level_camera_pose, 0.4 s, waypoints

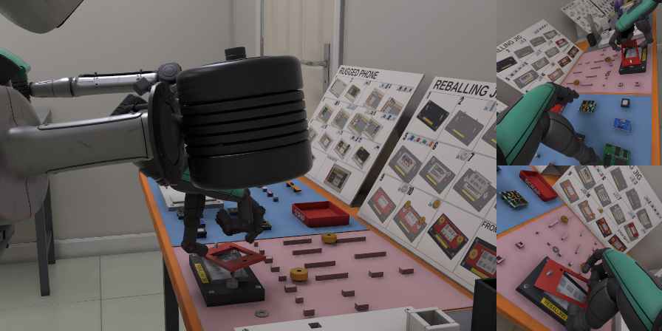R -29 287 777, 16 99 -4, 92 -14 36, 35, tips 15 12 111, 15 82 112, 6 43 74, -10 40 66, -22 39 59. L -66 245 1072, 7 96 -29, -79 23 57, 96, tips 15 12 123, 21 -106 124, 4 -106 125, -13 -107 122, -28 -104 102. Base. Camera 335, 0 21 98, 100 0 0
R493572444516599496592486536035t500500500i500500500m500500500r500500500l500500500 L483561518507596471421523557096t500500500i500500500m500500500r500500500l500500500 B500500500

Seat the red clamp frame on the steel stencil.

R493572445519598492590486542036l501501500 B501500500
